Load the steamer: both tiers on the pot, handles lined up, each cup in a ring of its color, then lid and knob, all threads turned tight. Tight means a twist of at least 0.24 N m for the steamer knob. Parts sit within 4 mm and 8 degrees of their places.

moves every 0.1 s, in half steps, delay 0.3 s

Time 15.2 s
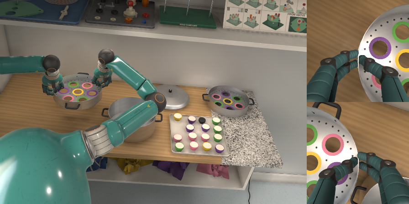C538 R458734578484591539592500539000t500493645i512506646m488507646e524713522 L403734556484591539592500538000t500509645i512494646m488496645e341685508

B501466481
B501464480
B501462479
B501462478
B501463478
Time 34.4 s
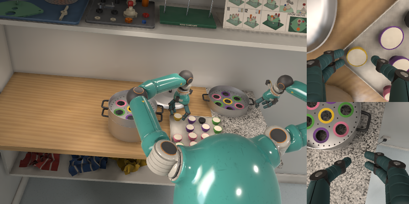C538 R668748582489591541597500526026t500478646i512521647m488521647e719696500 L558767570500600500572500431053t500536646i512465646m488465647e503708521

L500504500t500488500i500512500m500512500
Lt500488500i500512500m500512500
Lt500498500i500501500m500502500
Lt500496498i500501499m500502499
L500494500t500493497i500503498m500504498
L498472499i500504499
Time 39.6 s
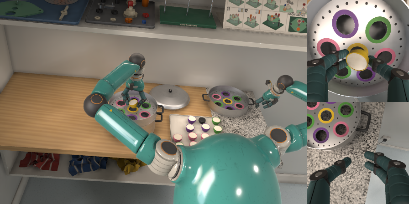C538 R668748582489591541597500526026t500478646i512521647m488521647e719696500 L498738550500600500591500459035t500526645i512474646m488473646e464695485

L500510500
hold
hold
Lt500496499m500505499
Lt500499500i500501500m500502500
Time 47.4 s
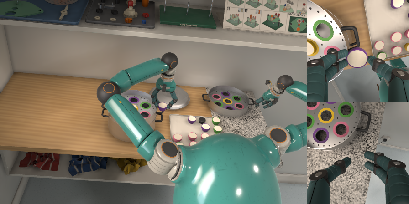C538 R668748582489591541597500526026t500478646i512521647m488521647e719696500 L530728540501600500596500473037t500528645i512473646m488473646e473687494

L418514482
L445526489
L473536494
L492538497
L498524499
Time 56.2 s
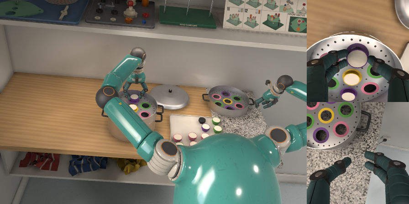C538 R668748582489591541597500526026t500478646i512521647m488521647e719696500 L499740567500600500599500513037t500528645i512473646m488473647e473694498

hold
L499498502t500497499i500502499m500503499
Lt500499500i500501500m500501500
L500498500t500502500i500498500m500498500
Lt500503500i500497500m500497500
L500494500t500504500i500496500m500496500
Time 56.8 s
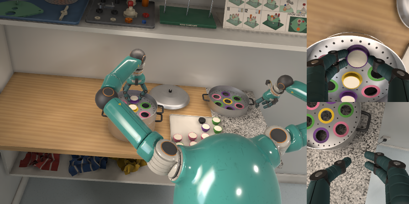C538 R668748582489591541597500526026t500478646i512521647m488521647e719696500 L499742567500600500599500513038t500528645i512473646m488473647e473695498

L500488500t500506500i500494500m500494500
L503472499
L507458493500498500500
L527460474500496500500
L549472456500492500500t500501500
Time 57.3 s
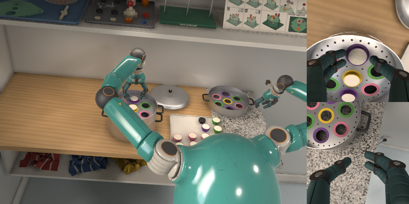C538 R668748582489591541597500526026t500478646i512521647m488521647e719696500 L499740567500600500599500513049t500534645i512468646m488468647e473694498

L573484433500488500500
L592494420500484500500
L599500412500482500500
L600500411498482499500e503480492
L598502411498482499500e513472499
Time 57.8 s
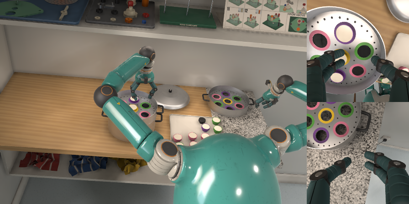C538 R668748582489591541597500526026t500478646i512521647m488521647e719696500 L511732556500600501598500520053t500536645i512466646m488466647e472690495

L590504418498484499500
L573514433498486499500
L559532448498488499500
L553558453498488499500
L554584452498486499500
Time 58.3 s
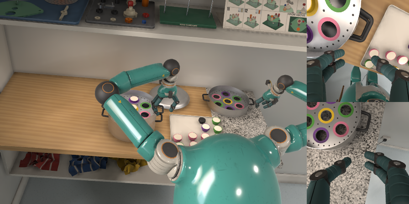C538 R668748582489591541597500526026t500478646i512521647m488521647e719697500 L537733533499600501594500535053t500536645i512466646m488466647e474685494

L554594452499484497500
L554594452499484497500e529526539
L543576461498486499500
L530552472500490500500
L516526487
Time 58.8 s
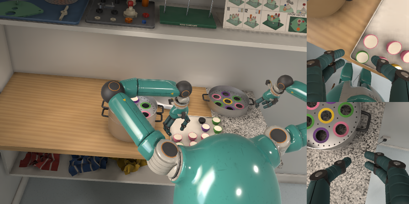C538 R668748582489591541597500526026t500478646i512521647m488521647e719697500 L551752520500600500588500547053t500536645i512466646m488466647e479688501

hold
hold
hold
L502512504
L506524506
L504526505
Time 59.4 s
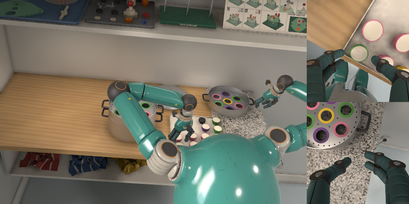C538 R668748582489591541597500526026t500478646i512521647m488521647e719697500 L557762516500600500585500552053t500536645i512466646m488466647e484692507

L502520501
L500512500
hold
hold
hold
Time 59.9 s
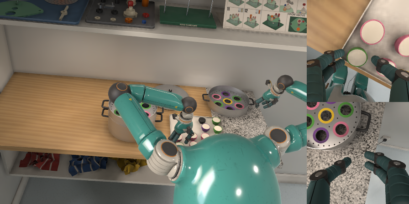C538 R668748582489591541597500526026t500478646i512521647m488521647e719697500 L558767516500600500585500552053t500536645i512466646m488466647e485695509

L500502500t500492500i500508500m500508500
Lt500488500i500512500m500512500
L500502500t500488500i500511500m500512500
Lt500497499i500502500m500503499
Lt500495498i500503499m500503498
L500496500t500494498m500504498
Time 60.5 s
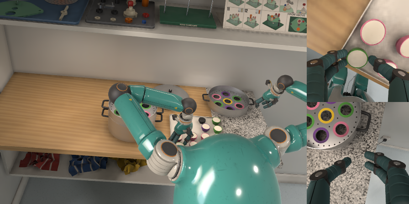C538 R668748582489591541597500526026t500478646i512521647m488521647e719697500 L558767516500600500585500552038t500528646i512473646m488473647e485696509

L499474502t500493498i500505499m500506499
L495448504500496500500
L482424517500480500500
L467408531500464500500e474450459
L458400542500452500500e475448455
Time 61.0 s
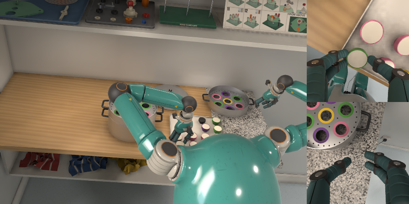C538 R668748582489591541597500526026t500478646i512521647m488521647e719697500 L558764517500600500585500552037t500528645i512473646m488473646e485695508

L452400547500448500500e477456456
L449410548500450500500e484466463
L449422548500452500500e488474471
L448446549500458500500e490486479
L445472554499462502500e492496487
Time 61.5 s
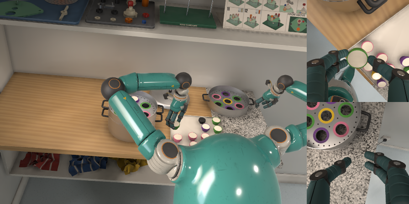C538 R668749582489591541597500526026t500478646i512521647m488521647e719696500 L547739526500600500560499580037t500528645i512474646m488473647e479683498

L430488569499456502500
L418494580502450501500
L412502581502448501500
L416506579502450501500
L436516563502466501500
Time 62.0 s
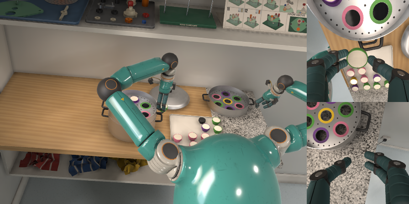C538 R668748582489591541597500526026t500478646i512521647m488521647e719697500 L531728542500600499523500597037t500528645i512474646m488473647e476680493

L458526542502482501500
L478536522502492501500
L494538506e496510502
L500528500e497502498
hold
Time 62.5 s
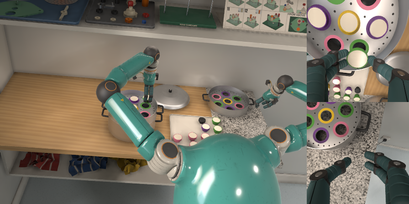C538 R668748582489591541597500526026t500478646i512521647m488521647e719697500 L513732558500600500490500600037t500528645i512474646m488473647e475684495

hold
hold
L500510500
L501520503
L501524503
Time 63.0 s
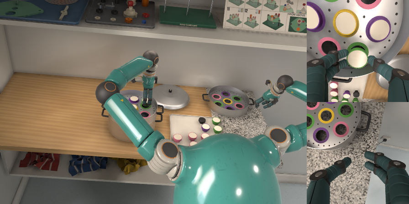C538 R668748582489591541597500526026t500478646i512521647m488521647e719696500 L513737558500600501490499600037t500528645i512474646m488473647e474685495

L502522501
L501514498
hold
hold
hold
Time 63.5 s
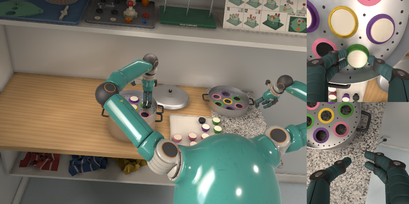C538 R668748582489591541597500526026t500478646i512521647m488521647e719696500 L513742558500600500490500600037t500528645i512474646m488473647e474687495

Lt500497499i500503499m500503499
L499498502t500501500i500501500m500501500
Lt500501500i500498500m500498500
L500498500t500502500i500497500m500497500
L500494500t500503500i500495500m500496500
L500488500t500506500i500493500m500493500
L501474498
L505462496m500496500
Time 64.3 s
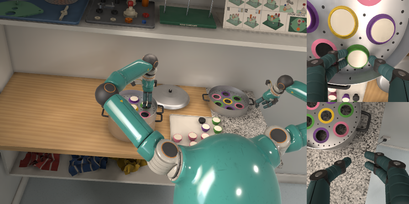C538 R668748582489591541597500526026t500478646i512521647m488521647e719696500 L513742558500600501490499600041t500530645i512472646m488471647e474687495

L524462485
L546470471
L572482454499504502500
L589494442
L600500437498506499500t500501500
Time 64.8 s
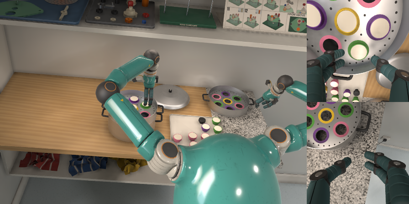C538 R668748582489591541597500526026t500478646i512521647m488521647e719696500 L515735557500600501490499600053t500535645i512466646m488465647e475685495

L597504437498506499500e527478513
L583512445
L566524455498504499500
L554554466
L543582471500504500500
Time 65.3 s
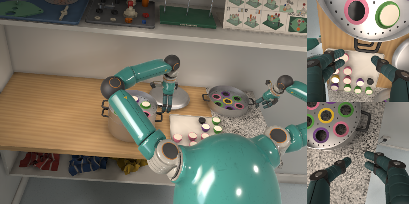C538 R668748582489591541597500526026t500478646i512521647m488521647e719697500 L539733542500600500494500600053t500536645i512465646m488465647e480680497

L535596476500504500500
L529594481499504497500
L522578486499504497500e509532523
L514556490e509520516
L508528496500502500500
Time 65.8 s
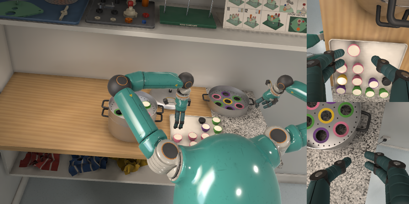C538 R668748582489591541597500526026t500478646i512521647m488521647e719697500 L553749533499600500498500600054t500536645i512465646m488465647e485683504

hold
hold
hold
hold
L497512501
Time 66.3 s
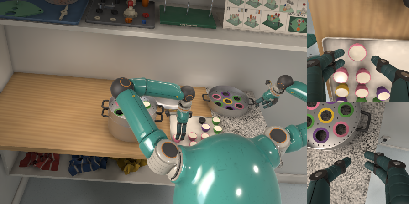C538 R668748582489591541597500526026t500478646i512521647m488521647e719697500 L556761531500600500500500600054t500536645i512465646m488465647e487688508

L497524501
L498528499
L500522500
L500512500
L500504500
hold
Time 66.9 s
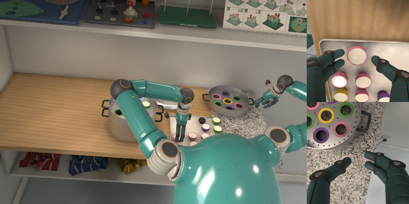C538 R668748582489591541597500526026t500478646i512521647m488521647e719697500 L556765531500600500500500600054t500536645i512465646m488465647e487691508

hold
L500502500t500492500i500508500m500508500
Lt500488500i500512500m500512500
L500502500t500488500i500512500m500512500
Lt500498500i500502500m500502500
Lt500496499i500502499m500503499
L499496502t500495498i500503498m500504498
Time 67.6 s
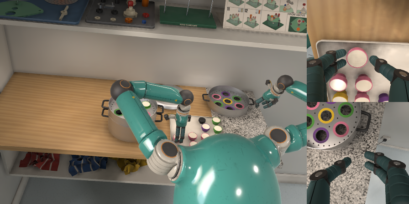C538 R668748582489591541597500526026t500478646i512521647m488521647e719697500 L556767531500600500500500600042t500530645i512471647m488471647e487692509

L493472503500502500500t500492498i500506498m500506498
L488444504i500506499
L481412507500504500500
L474390509500506500500e487450465
L469378513500506500500i500505499e488446461
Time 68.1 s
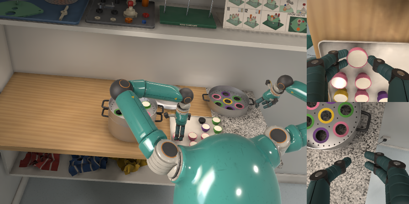C538 R668748582489591541597500526026t500478646i512521647m488521647e719697500 L555763531500600500501500600037t500528645i512474646m488473646e486691508

L467382514500506500500
L458410516500506500500
L447444522
L420470533499504502500
L397486542499506502500
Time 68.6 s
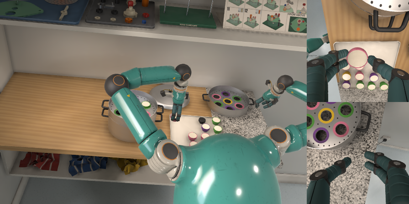C538 R668748582489591541597500526026t500478646i512521647m488521647e719696500 L547734534500600500506500600037t500528645i512474646m488473646e482679499

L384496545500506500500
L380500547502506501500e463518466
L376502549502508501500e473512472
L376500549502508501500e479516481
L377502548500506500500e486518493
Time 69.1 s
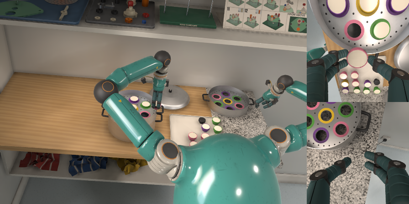C538 R668748582489591541597500526026t500478646i512521647m488521647e719697500 L522728544501600500511500599037t500528645i512474646m488473646e473681491

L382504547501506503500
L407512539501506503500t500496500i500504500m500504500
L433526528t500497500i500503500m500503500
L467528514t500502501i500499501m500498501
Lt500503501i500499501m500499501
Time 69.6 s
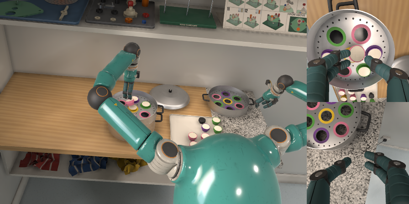C538 R668748582489591541597500526026t500478646i512521647m488521647e719696500 L490729556500600500517500599026t500521644i512478645m488478645e468686487

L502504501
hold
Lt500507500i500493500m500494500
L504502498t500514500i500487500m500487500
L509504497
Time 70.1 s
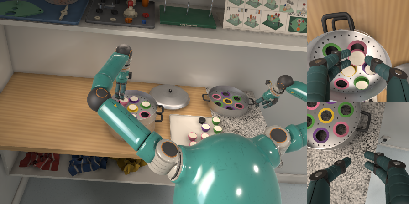C538 R668748582489591541597500526026t500478646i512521647m488521647e719696500 L483733559500600500518500598027t500522645i512478647m488478646e467688487

L511504498
L513504499
L510504499
L506506499
L503512499
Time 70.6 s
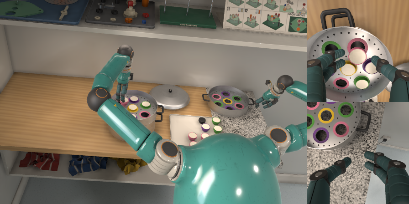C538 R668748582489591541597500526026t500478646i512521647m488521647e719696500 L485734558500600500518500598053t500536645i512466647m488466646e467689487

L500518500
L500520500
L500516500
L500510500
hold
